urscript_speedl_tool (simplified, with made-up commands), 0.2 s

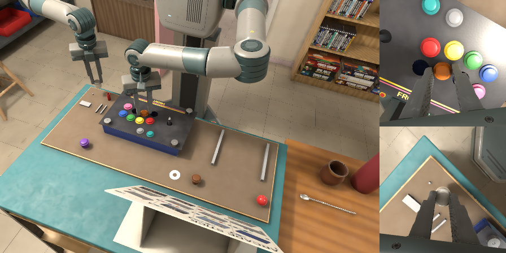R -331 726 824, 0 100 0, 95 0 30, 23. L -119 738 677, 0 100 -1, -96 0 -29, 33. Base. Camera 825, 6 77 63, 100 -8 0

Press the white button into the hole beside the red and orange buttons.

right: speedl(in_tool([0.000, 0.003, -0.002, 0.00, 0.00, 0.00]), a=5)
right: rq_move(255)
left: speedl(in_tool([-0.001, -0.003, -0.029, 0.00, 0.00, 0.00]), a=5)
left: rq_move(180)
set_base([0.000, 0.000, 0.00])
